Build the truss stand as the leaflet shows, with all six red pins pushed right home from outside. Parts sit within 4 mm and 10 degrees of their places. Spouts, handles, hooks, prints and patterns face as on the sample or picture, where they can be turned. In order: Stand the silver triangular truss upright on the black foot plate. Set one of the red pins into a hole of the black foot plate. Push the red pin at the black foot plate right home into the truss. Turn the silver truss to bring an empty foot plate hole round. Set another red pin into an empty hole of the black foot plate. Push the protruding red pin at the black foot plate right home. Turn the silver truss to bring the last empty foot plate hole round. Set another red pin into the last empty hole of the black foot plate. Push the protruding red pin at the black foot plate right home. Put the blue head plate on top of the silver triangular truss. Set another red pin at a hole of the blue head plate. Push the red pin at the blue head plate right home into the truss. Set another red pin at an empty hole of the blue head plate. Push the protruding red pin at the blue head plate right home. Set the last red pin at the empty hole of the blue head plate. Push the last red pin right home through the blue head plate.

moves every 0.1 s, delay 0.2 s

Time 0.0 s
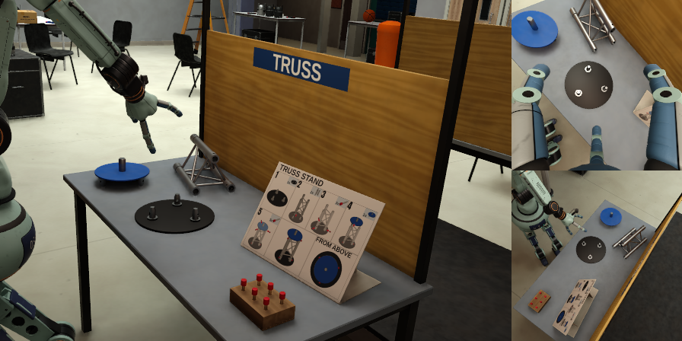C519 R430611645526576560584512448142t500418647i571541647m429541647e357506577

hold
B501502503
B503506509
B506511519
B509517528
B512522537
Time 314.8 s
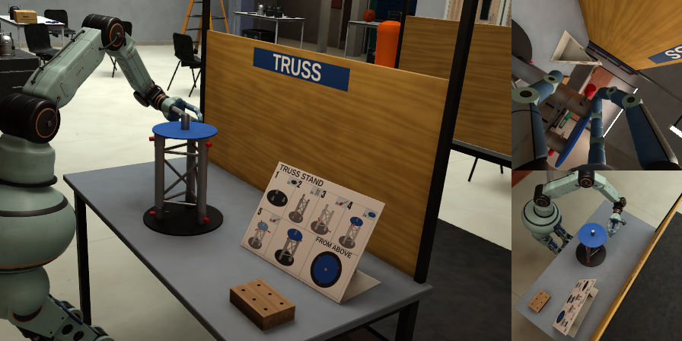C519 R457619700577523441519403486046t500427646i509505647m491505647e386547676

R492496518495497501500t500484494
R489497517491495503500t500489495
R488499512485492505500t500491496
R488500505479490506500t500491495
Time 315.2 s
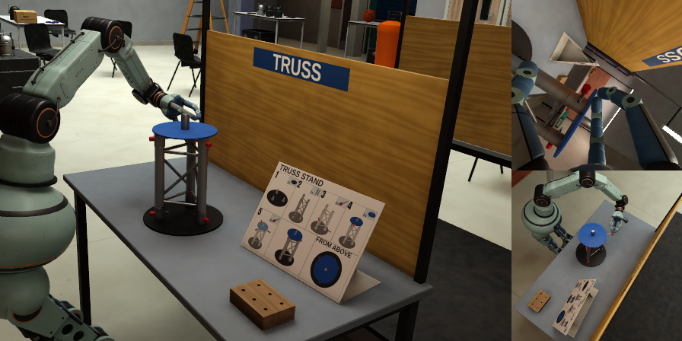C519 R454618707579521443522403494061t500404638i509505647m492505647e384549679

R489503498474488507500t500492495
R489505494472486508500t500492494
R490505493471485508500t500493495
R489505494471486508500t500494495
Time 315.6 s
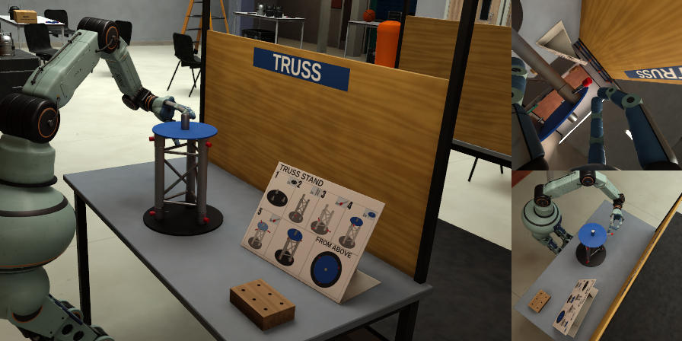C519 R449619707587511452530411534068t500393631i509505647m492505647e380548679

R489506495471486507500t500495496
R489506496471486507500t500496496
R488506497470486507500
R487505497471487506500t500499499
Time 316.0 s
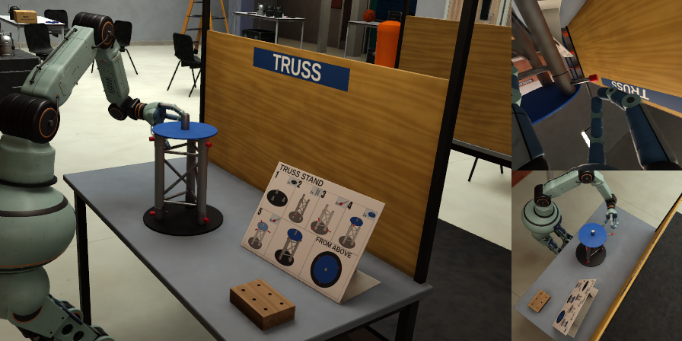C519 R445621706594505467527435571073t500386626i509505647m492505647e378546678

R489503497474489505500
R492502497479491503500
R494502498484493502500
R496501499490496502500
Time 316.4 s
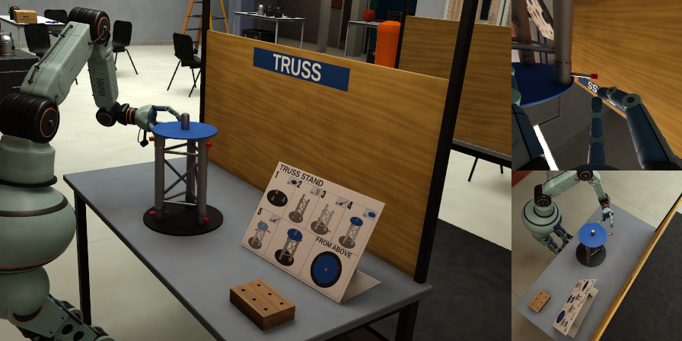C519 R440622705599503486515475596074t500385624i509505647m492505647e375542676

R498500500495498501500
hold
hold
hold
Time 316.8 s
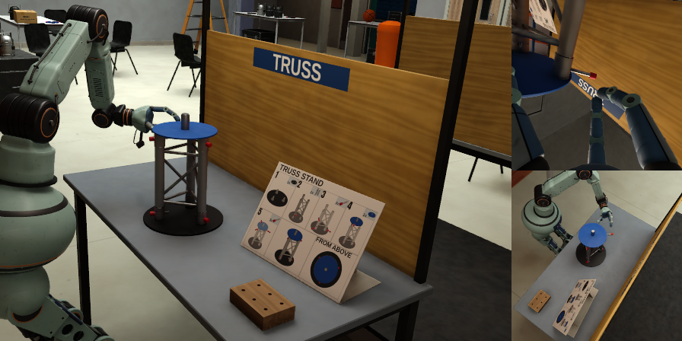C519 R439623705599504490511485598074t500385624i509505647m492505647e374541676

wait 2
R504500500500501500500
R509500500
R515501500500501500500
R520502500499501500500
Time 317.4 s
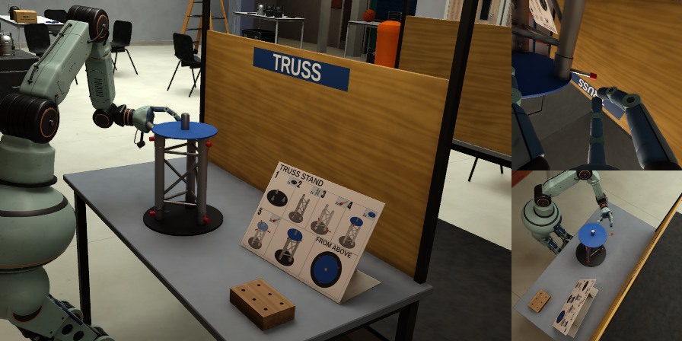C519 R440623705599504489512485598074t500385624i509505647m492505647e375541676

R522502500499501500500
R520501499
R517501498
R515501498
